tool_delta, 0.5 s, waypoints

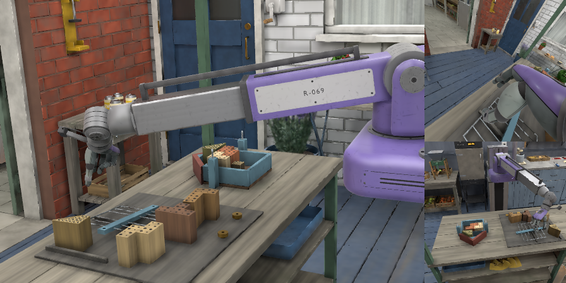R -348 530 1562, -27 95 13, 12 -10 99, 63, tips 15 9 122, 24 87 123, 7 86 123, -9 31 79, -18 32 71. Base. Camera 674, -1 28 96, 100 5 0

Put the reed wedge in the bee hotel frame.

R485333507502488533501t500500500i500500500m500500500r500500499l500501500
